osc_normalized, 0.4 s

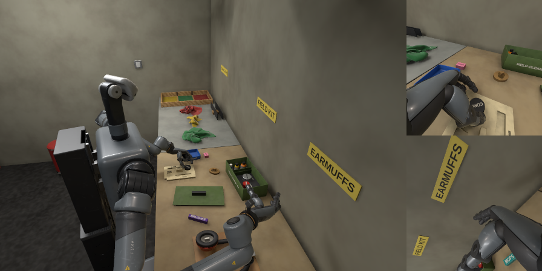R 497 -319 1106, 51 86 4, 81 -46 -36, 96, tips 17 -13 122, 29 106 123, 6 107 125, -18 107 121. L 426 323 842, 17 -62 -77, -92 -38 10, 31, tips 17 -14 124, 26 -79 125, 6 -44 75, -13 -40 66. Base. Camera 28 -810 1709, 36 80 -48, 91 -42 -1

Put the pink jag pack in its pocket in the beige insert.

[0.000, 0.000, 0.000, 0.000, 0.000, 0.000, -1.00, 0.000, 0.000, 0.000, 0.000, 0.000, 0.000, 0.000, 0.000, 0.000, 0.000, 0.000, 0.000, 0.021, 0.011, 0.134, 0.037, 0.007, -0.081, -0.07, -0.001, 0.091, 0.000, 0.005, -0.085, 0.001, 0.000, 0.000, 0.000, 0.001, 0.001, 0.006, 0.000, 0.000, 0.000]
